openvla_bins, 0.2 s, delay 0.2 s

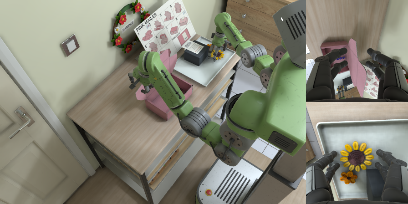R 403 -307 1691, 7 57 82, -64 65 -40, 96, tips 18 -57 147, 18 56 147, -18 56 147, -18 -56 147. L -60 -88 1266, -18 26 95, -74 -67 4, 48, tips 19 32 147, 18 -32 147, -18 -32 146, -18 32 147. Base. Camera 1265, -8 -57 -82

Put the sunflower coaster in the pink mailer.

128 128 128 129 128 128 196 128 128 128 128 128 128 128 128 128 128 128 128 128 128 128 128 128 128 97 128 128 128 128 128 128 128 128 128 128 128 128 128 128 128
